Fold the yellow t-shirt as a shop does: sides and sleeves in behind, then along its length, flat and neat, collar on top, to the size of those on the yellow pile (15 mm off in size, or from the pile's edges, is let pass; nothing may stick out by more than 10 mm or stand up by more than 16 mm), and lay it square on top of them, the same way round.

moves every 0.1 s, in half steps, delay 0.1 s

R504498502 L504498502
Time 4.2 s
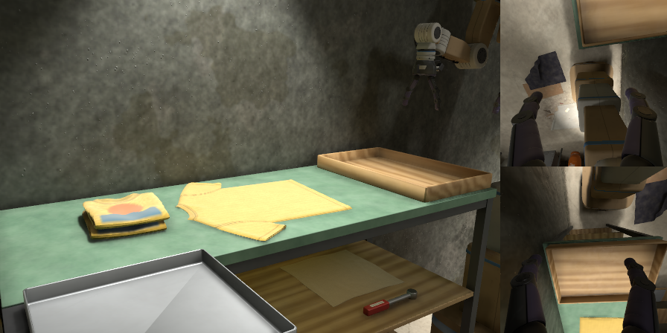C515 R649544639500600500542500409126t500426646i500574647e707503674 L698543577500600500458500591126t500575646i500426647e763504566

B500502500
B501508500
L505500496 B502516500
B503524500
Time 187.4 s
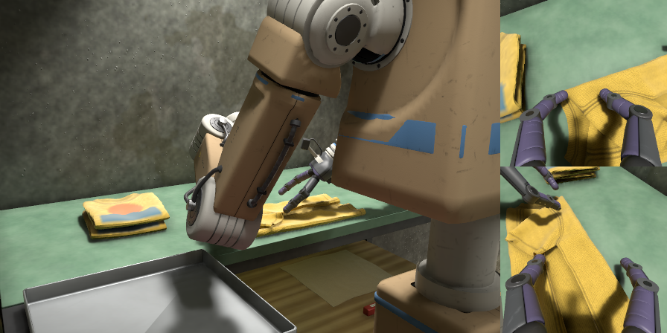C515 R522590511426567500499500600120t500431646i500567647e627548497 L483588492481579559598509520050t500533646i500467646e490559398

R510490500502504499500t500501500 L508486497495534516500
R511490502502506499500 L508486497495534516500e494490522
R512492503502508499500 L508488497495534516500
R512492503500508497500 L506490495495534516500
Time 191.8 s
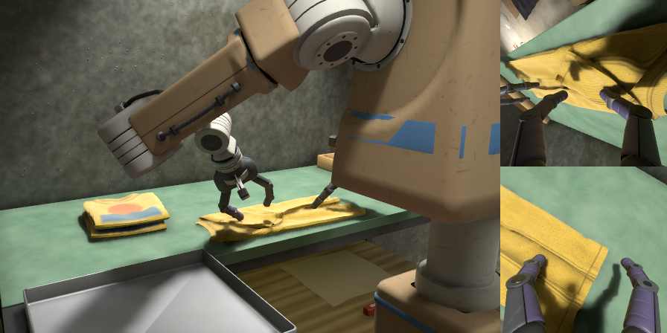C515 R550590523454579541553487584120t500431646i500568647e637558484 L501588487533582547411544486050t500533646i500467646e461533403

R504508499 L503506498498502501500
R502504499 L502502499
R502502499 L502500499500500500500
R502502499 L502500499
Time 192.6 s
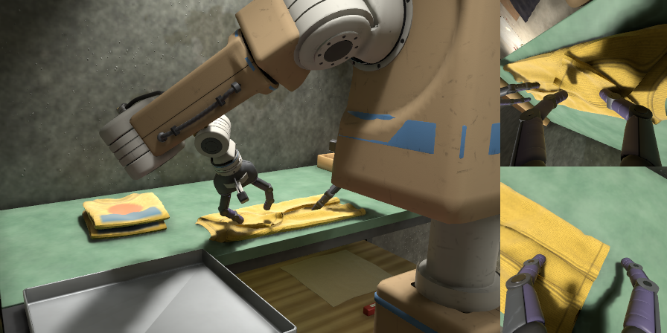C515 R550593524454579541553487584120t500431646i500568647e639557486 L501590486534582546411544487049t500533646i500467646e462534403

R498498504502496499500
R494496512503492498500 L503498498499496498500
R490494520508488497500 L506498498498492497500
R484492526510484497500 L506498498499490496500t500502501
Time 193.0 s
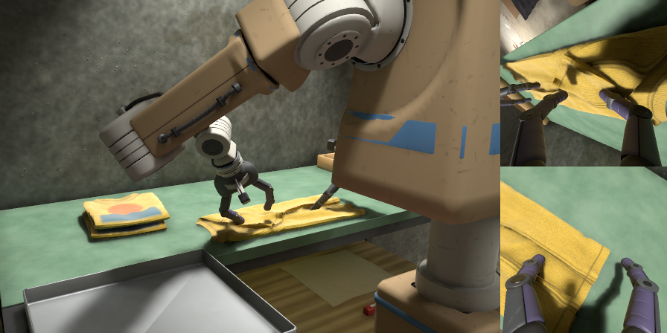C515 R548593526453579540548485586121t500430646i500568647e638556487 L502590486533582547412545484049t500533646i500467646e462534403

R482490533514480495500t500502500 L509498499498488494500
R477490537515476494500 L510498497497486492500
R471490538517472493500 L515498497497484492500
R468488538520470493500t500503501e482464540 L516498498497484492500
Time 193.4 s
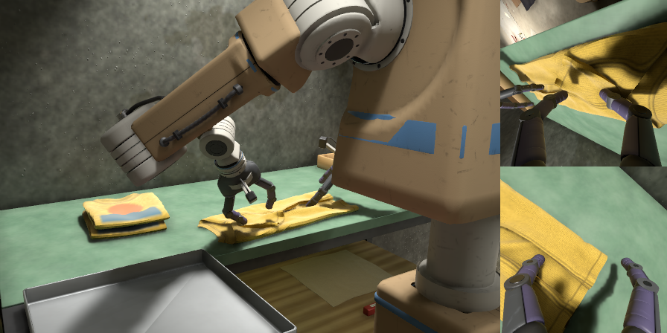C515 R544591532450577540535476591122t500430645i500568647e636552493 L503590486532581549416548476049t500533646i500467646e462535402

R466488538520470493500e481462539 L517498500496482491500
R467488536520472493500 L520498500496482491500
R465488530521470495500t500503501 L522498499496482491500
R464490526521470495500 L520498500497484492500t500502500
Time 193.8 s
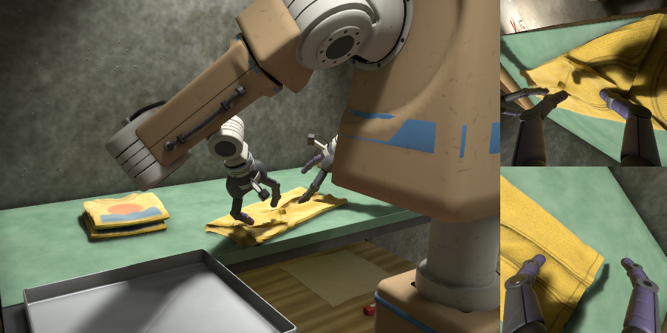C515 R536589540445574538512462592120t500431646i500568647e631545500 L507590487531581551423552464049t500533646i500467646e464537402

R467490522521472495500 L521498502499484491500
R469490518521476495500 L521498502499484491500
R474492512519480496500 L520498500498486494500
R479494508515482497500 L517498500498490494500
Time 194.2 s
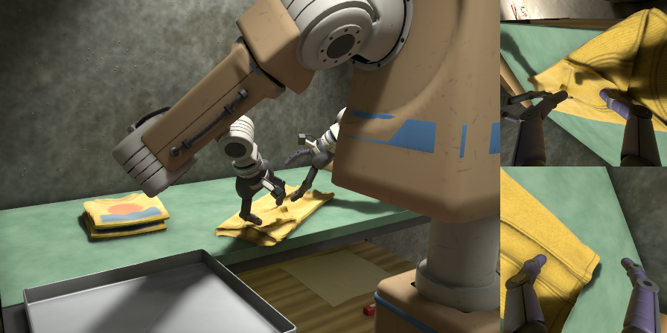C515 R528587545441572537493450586119t500433646i500568647e626539504 L511589487529580553431556454050t500533646i500467646e466540402

R490496503
Rt500499500
hold
R500500497
R500500497503500500500t500499500 L503500498500498500500
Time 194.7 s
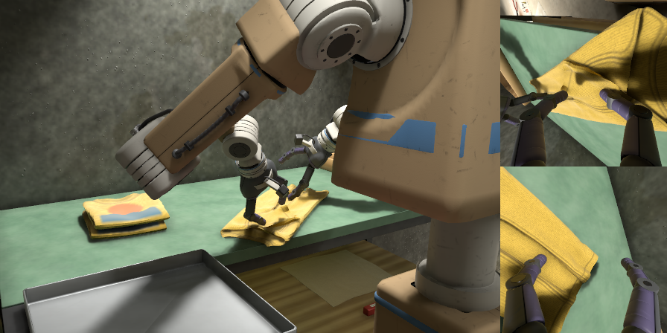C515 R526586546439571536487446583119t500433646i500568647e624538505 L512589487529580553433557452050t500534646i500467646e467540403

R495498496507496502500 L504500499
R489496498510492503500t500498500 L510500500499496498500
R483496500513488501500 L513500501498492497500
R477496502516482498500 L517500500498488494500
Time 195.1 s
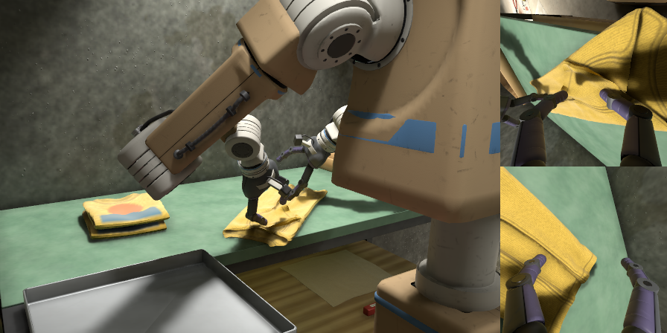C515 R524585546437569536484443580120t500432646i500568647e624537505 L513589488528580553435557450050t500533646i500467646e467541403

R471494501519478496500 L521500502499486491500
R470494500519478496500 L524498502499486491500
R470494497520478497500t500499499 L526498501497486492500
R470494492522476496500 L528500502497484492500
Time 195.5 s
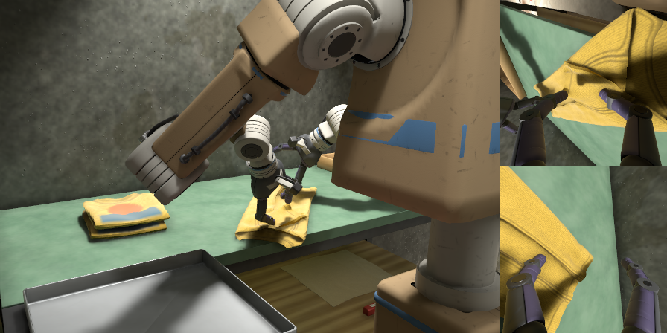C515 R518584547434566534470434569120t500432647i500568647e620534506 L517589488527579555443559443049t500533646i500467646e470543404

R470494490522474496500t500498499 L530498503499484491500
R471494487523474498500 L528498502499484491500
R471494484523476498500 L530498503499484491500t500503500
R474496482523476498500 L528498504499484491500
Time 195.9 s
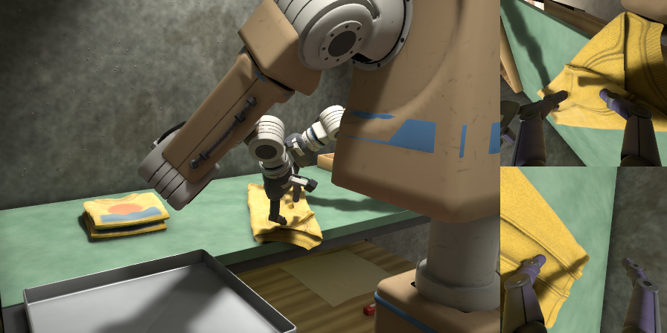C515 R511583545429563532456426551120t500432646i500568647e616531506 L523589489525578557454561435049t500533646i500467646e474545406

R475496479522476499500 L530500503499484491500
R475496476520476497500t500498500 L530500503499484491500
R478498474520476497500 L528498504499484491500t500503501
R481498474520478500500t500498500e490494500 L526498506500486493500
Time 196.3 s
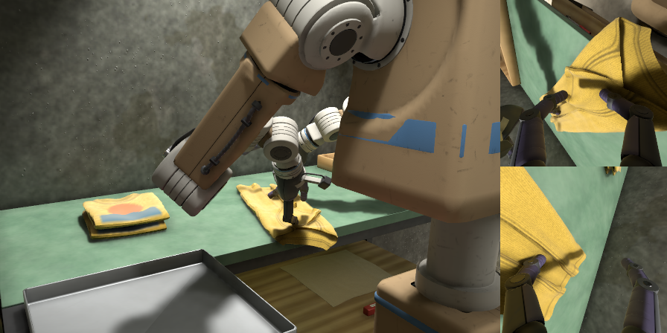C515 R506582541426560528447421530120t500432646i500568647e612530506 L528589491524578558466563430049t500533645i500467646e478548407

R483498473520480500500 L525500504498488494500
R486498473517482500500t500497499 L522500503498488494500t500503501
R487500475514484499500 L521500505500488493500
R490500475513486501500 L518500504500490493500
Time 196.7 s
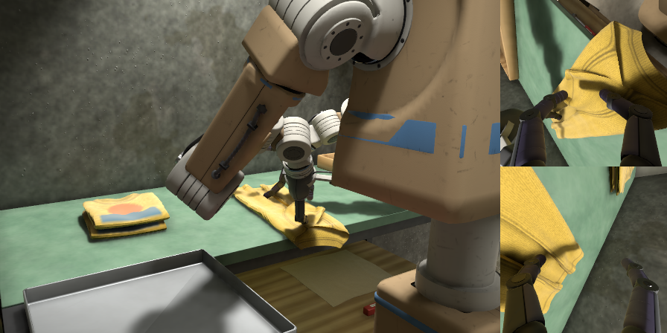C515 R503581537422558526443419511120t500432646i500568647e611528506 L533589492522577560476563427049t500533646i500467646e483550409

R491500477513488501500 L515498504499492496500
R494500482510490500500 L512500503500492497500
R497500485507492502500 L511500502500494497500t500504501
R497500490
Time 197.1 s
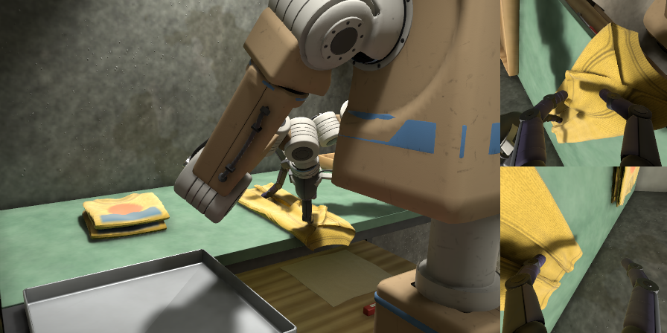C515 R501581533421556524442418499120t500431646i500568647e610528506 L536589493521577561483564425049t500533646i500467646e486552410

R499500491501498502500
Lt500505501
hold
hold
R502488496t500501500i500498500 L503484500t500507500i500498500
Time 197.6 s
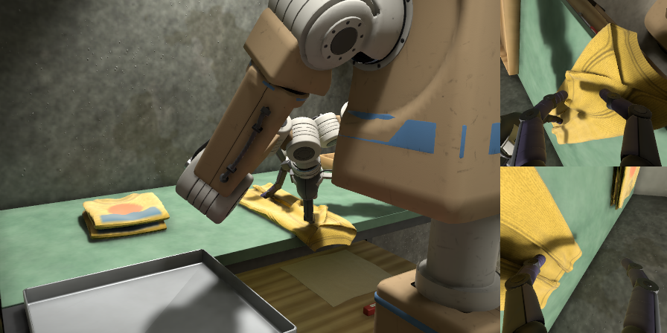C515 R500581532420555524442418497120t500431646i500568647e611529506 L536589494521577561483564425049t500533646i500467646e486552410

R505476496t500512500i500488500 L502470503t500514500i500492500
R510470493498500501500 L501468502500498500500t500514499
R518474487497502500500t500510500i500489500 L499474498499498498500t500504499
R530478480496504501500t500505500i500489500 L495476494500496497500t500497500
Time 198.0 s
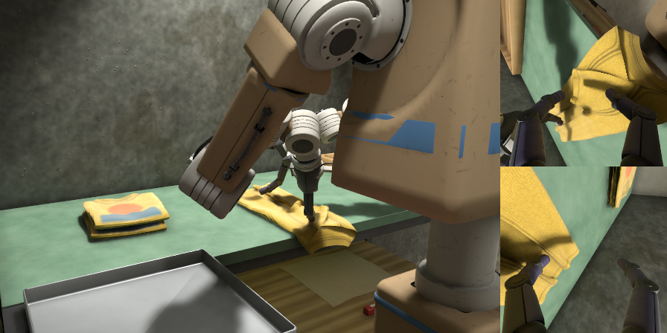C515 R501578532420555523443418498102t500441646i500559647e612528507 L536585494520577561484564425067t500545646i500462647e487551413

R540480473494506502500t500504500i500488500 L491478487500494497500t500495500e488490504
R548480467491508501500t500505500i500488500 L486482481499492496500e476486500
R554484463488508501500t500507500i500495500 L483486477501492494500e468484494
R558488460487510499500t500508500i500495500e550506508 L482488476501490494500e464484492
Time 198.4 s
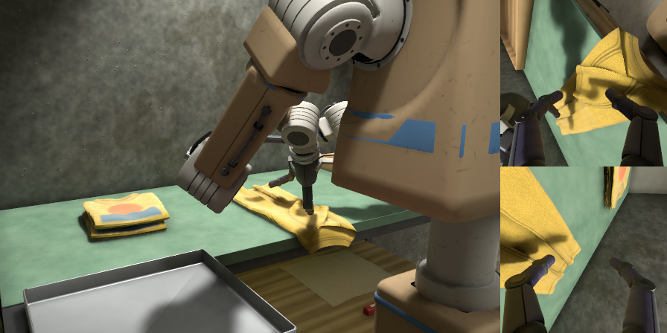C515 R509574527421556525443418504082t500447646i500546647e622529510 L534581492520576562489565425066t500542646i500460646e485549413

R558492460486512501500t500508500e546506506 L483490473500488493500e465482489
R558496460486512501500t500498500i500496500 L481492474500488493500e464482484
R556500462484514499500t500503500i500488499 L481494474500488493500e464486482
R554504463483514500500i500499500 L480498473500486490500e473494473
